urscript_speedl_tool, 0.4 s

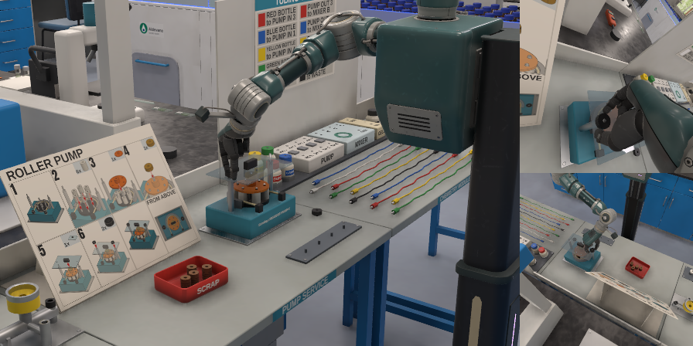R -72 607 1728, 1 100 1, -33 -1 94, 18, tips 14 24 124, 15 68 125, 6 45 63, -9 42 56, -22 42 51. Base. Camera 768, 0 33 94, 100 0 0

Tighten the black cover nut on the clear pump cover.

speedl(in_tool([-0.001, -0.002, 0.001, 0.01, 0.00, -1.92]), a=5)
rq_move(205)
set_thumb([0.000, 0.000, 0.000])
set_index([0.000, 0.000, 0.000])
set_middle([0.000, -0.003, 0.010])
set_ring([0.001, -0.001, 0.005])
set_little([0.000, 0.000, 0.000])
set_base([0.000, 0.000, 0.000])
